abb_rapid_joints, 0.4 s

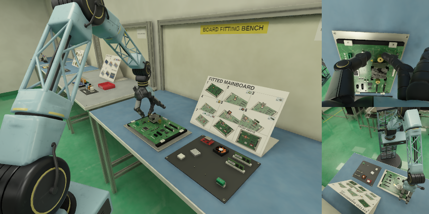R joints -7 38 -7 93 6 49 30, 777 31 57, 1 0 -100, 85 -53 1, 27, tips 0 -23 176, 30 125 157, 0 27 179, -30 123 158. Torso joints 447. Base. Camera -105 -378 527, 86 30 -41, 31 -95 -5
MoveAbsJ [-7.5,37.8,-7.1,92.9,5.8,49.3,30.3], vmax, fine, tool0;
g_MoveTo 26.8;
Set_thumb [0.0,-23.2,175.5];
Set_index [30.3,124.5,157.2];
Set_middle [0.0,26.9,178.9];
Set_ring [-30.3,123.3,158.3];
Set_torso [446.6];
Set_base [0.0,0.0,0.0];

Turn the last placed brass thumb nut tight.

MoveAbsJ [-5.2,38.1,-7.2,92.6,5.9,49.7,28.0], vmax, fine, tool0;
g_MoveTo 22.8;
Set_thumb [0.0,-25.2,175.5];
Set_index [30.3,124.1,157.4];
Set_middle [0.0,20.5,177.1];
Set_ring [-30.3,125.5,156.4];
